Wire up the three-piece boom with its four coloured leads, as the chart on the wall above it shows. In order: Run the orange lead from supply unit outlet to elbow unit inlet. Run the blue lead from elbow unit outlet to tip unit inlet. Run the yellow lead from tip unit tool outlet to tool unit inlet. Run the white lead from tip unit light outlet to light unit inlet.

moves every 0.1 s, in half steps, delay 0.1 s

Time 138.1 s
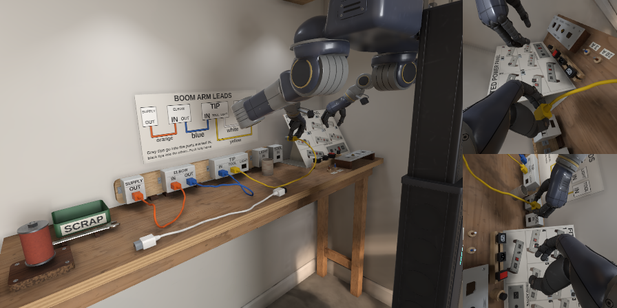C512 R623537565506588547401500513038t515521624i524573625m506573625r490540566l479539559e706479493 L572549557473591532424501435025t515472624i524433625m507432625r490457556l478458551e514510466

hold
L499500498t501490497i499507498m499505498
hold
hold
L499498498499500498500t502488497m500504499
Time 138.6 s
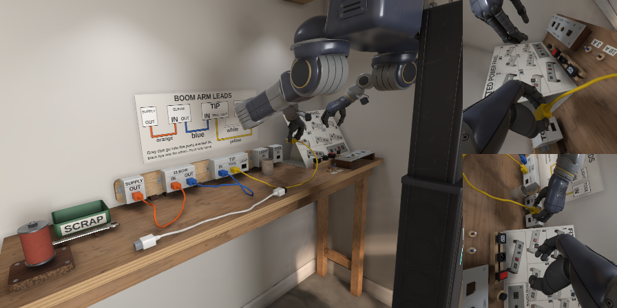C512 R623536565506588547401500513038t515521624i524573625m506573625r490540566l479539559e706479493 L572551560475591533423501437026t515473624i524433625m506432624r490457556l478458551e516511467

hold
L499506498
L496522502
L490540507500502500500e506512498
L486558513e509518496
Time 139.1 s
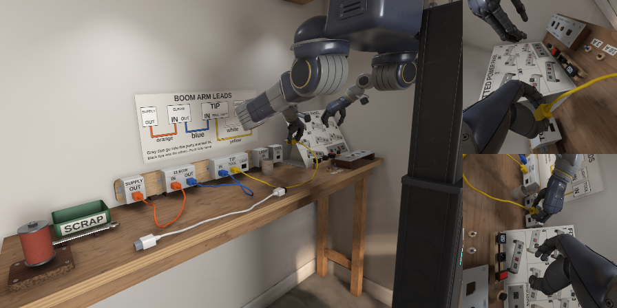C512 R623536565506588547401500513038t515521624i524573625m506573625r490540566l479539559e706479493 L571555561475591532423501437026t515473624i524433625m506432625r490457556l478458551e517513467

L484568513501500497500e514526496
L484568513
L482556514501502497500t502486496i498508498m500505498
L484538513t501487497i499507498
L488522512t501488498m500504499
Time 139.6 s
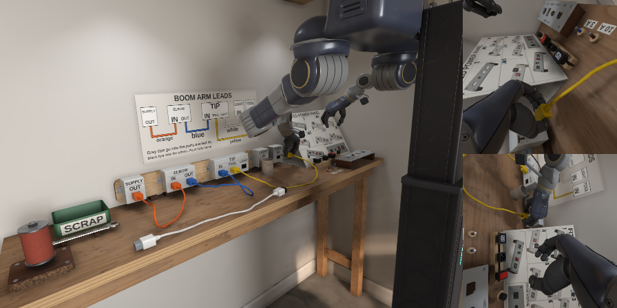C512 R623536565506588547401500513038t515521624i524573625m506573625r490540566l479539559e706479493 L567571565477592532422502438026t515473624i524433625m506432625r490457556l478458551e520519466

L491510508
L495502504t501488497i499506499
hold
hold
hold
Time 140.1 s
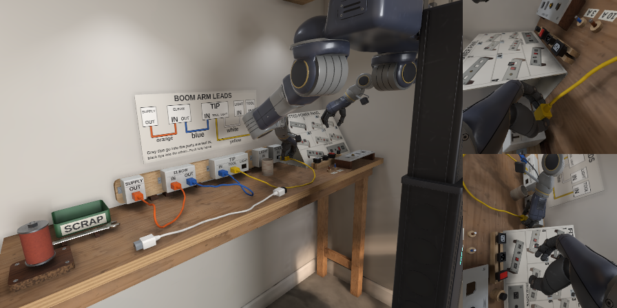C512 R623536565506588547401500513038t515521624i524573625m506573625r490540566l479539559e706479493 L565575568477592533422503438026t515472624i524432625m507431625r490457556l478458551e522519466

hold
hold
L498498494
hold
hold
hold
